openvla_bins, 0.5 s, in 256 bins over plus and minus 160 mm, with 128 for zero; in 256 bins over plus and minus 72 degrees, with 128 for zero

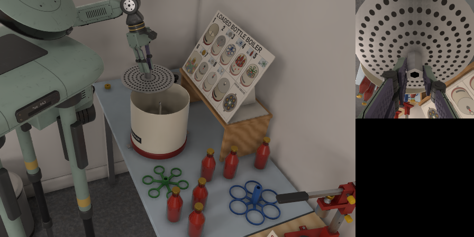R -121 -206 1443, 21 87 44, 60 -47 65, 24. Base. Camera 1810, 6 -78 -63

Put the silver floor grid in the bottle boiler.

167 174 97 128 128 128 31 128 128 128
